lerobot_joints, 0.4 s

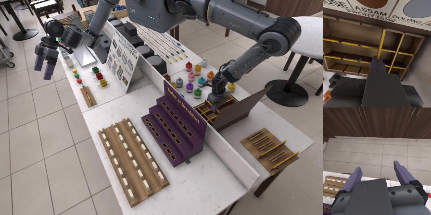R joints 30 20 -37 117 57 -101 -16, 571 -180 406, 65 0 -76, 0 -100 0, 94. L joints -27 88 -76 124 16 -35 153, -20 396 82, 0 0 -100, 96 -29 0, 3. Torso joints 674. Base. Camera 690 740 922, -45 -51 -73, -69 72 -6
{"right_j1.pos": 29.9, "right_j2.pos": 20.0, "right_j3.pos": -37.2, "right_j4.pos": 116.5, "right_j5.pos": 57.2, "right_j6.pos": -100.9, "right_j7.pos": -15.9, "right_grip.pos": 100, "left_j1.pos": -27.5, "left_j2.pos": 87.7, "left_j3.pos": -75.6, "left_j4.pos": 124.3, "left_j5.pos": 16.1, "left_j6.pos": -35.4, "left_j7.pos": 153.1, "left_grip.pos": 3, "t1.pos": 674.1, "forward.pos": 0.0, "left.pos": 0.0, "turn_left.pos": 0.0}

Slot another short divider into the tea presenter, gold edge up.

{"right_j1.pos": 29.9, "right_j2.pos": 20.0, "right_j3.pos": -37.2, "right_j4.pos": 116.6, "right_j5.pos": 57.2, "right_j6.pos": -100.9, "right_j7.pos": -15.9, "right_grip.pos": 100, "left_j1.pos": -27.2, "left_j2.pos": 86.5, "left_j3.pos": -75.3, "left_j4.pos": 122.9, "left_j5.pos": 15.4, "left_j6.pos": -35.2, "left_j7.pos": 153.2, "left_grip.pos": 0, "t1.pos": 674.0, "forward.pos": 0.0, "left.pos": 0.0, "turn_left.pos": 0.0}
